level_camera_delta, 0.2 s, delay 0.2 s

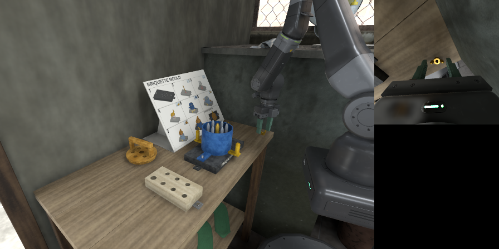R 358 392 821, 0 100 0, 89 0 45, 49. Camera 418, 0 41 91, 100 0 0

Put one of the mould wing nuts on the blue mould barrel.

R500503500500500500460
